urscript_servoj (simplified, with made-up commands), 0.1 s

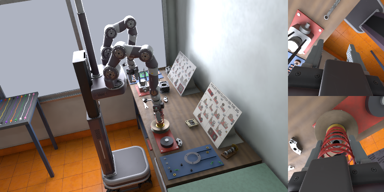R joints 19 30 59 92 5 -6 1, 331 -283 133, 7 -3 -100, -41 -91 0, 60. L joints 0 19 43 133 -1 -16 -60, 236 188 220, 1 0 -100, -87 -50 0, 57. Torso joints 877. Base. Camera 42 -1646 1188, 12 84 -53, 97 -21 -11
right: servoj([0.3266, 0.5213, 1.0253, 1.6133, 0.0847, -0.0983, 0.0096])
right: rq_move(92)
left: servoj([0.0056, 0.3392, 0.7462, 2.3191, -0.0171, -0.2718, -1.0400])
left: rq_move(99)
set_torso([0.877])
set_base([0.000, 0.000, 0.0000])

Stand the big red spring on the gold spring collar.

right: servoj([0.3257, 0.5927, 1.0393, 1.5521, 0.0711, -0.1208, 0.0237])
right: rq_move(119)
left: servoj([0.0054, 0.3401, 0.7458, 2.3181, -0.0172, -0.2711, -1.0399])
set_base([0.000, 0.000, -0.0001])
